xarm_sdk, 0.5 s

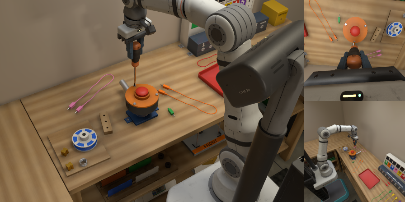R 558 74 1121, 1 0 -100, -15 99 0, 31. Base. Camera -334 593 1920, 59 -39 -71, -53 -84 2
arm.set_servo_cartesian([558.2, 74.2, 1121.0, 180.0, 0.4, -171.1])
arm.set_gripper_position(243)
base.move(0.0, 0.0, 0.0)

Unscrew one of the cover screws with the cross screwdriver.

arm.set_servo_cartesian([561.5, 71.6, 1117.9, 180.4, 0.1, -103.5])
arm.set_gripper_position(169)
base.move(0.1, -0.1, 0.0)
